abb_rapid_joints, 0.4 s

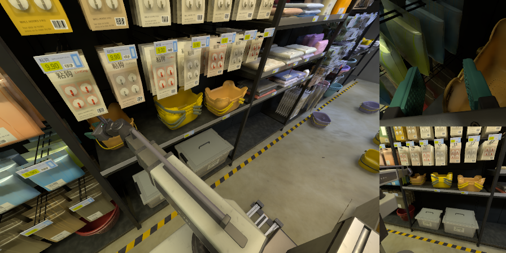R joints -11 73 77 63 -37 -78, 716 225 1118, 69 67 -27, 72 -67 18, 49. Torso joints 698. Base. Head -34 41. Camera 25 122 1587, 63 -43 -65, -56 -83 0
MoveAbsJ [-10.7,72.9,76.6,62.8,-36.6,-78.4], vmax, fine, tool0;
g_MoveTo 49.5;
Set_torso [697.7];
Set_base [0.0,0.0,0.0];
Set_head [-34.4,40.8];

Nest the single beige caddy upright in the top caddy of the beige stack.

MoveAbsJ [-10.9,74.2,78.0,57.7,-37.1,-74.4], vmax, fine, tool0;
